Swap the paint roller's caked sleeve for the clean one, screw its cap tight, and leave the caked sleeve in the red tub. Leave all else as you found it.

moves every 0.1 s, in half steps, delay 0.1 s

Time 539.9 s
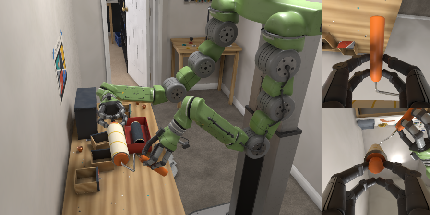C528 R458645494525499403592468524027t518480646i518523647m482505640r482494640e516650577 L492673473440579485523500403021t518518646i518481646m482482646r482518646e591668497

R486510496526500391500r500518490
R488514498529500393500
R492514498529500393500
R496516500528500391500
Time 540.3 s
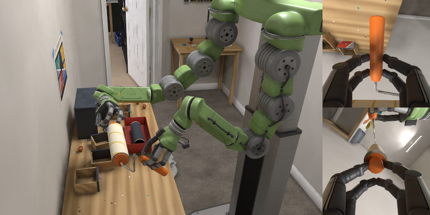C528 R455648493525499403537408510026t518481646i518523647m482505640r482494640e514648576 L492673473440579486523500403021t518518646i518481646m482482646r482518646e591668497

R500518500528500391500
R502520502529500393500
R506518504527500393500
R510516504527500393500
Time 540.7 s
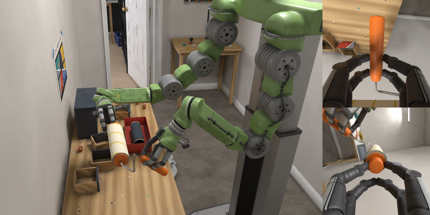C528 R455651493524499403467406493026t518480646i518523647m482505640r482494640e514647576 L492673473440579486523500403021t518518646i518481646m482481646r482518646e591668497

R514514504529498393500
R516512505528498391500
R518510505528498391500
R520506505527498393500
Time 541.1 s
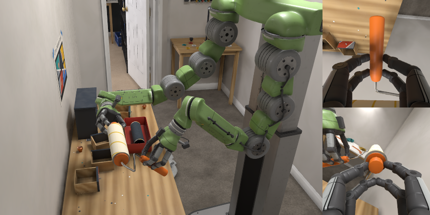C528 R458654494524499403406473477027t518480646i518523647m482505640r482494640e517649577 L492673473440579485524500403021t518518645i518481646m482481646r482518646e591668497

R520500505527498393500
R520496505526498391500e514510504 Le502498500
R518494505527498393500e512508504
R516492505527498393500e510502504
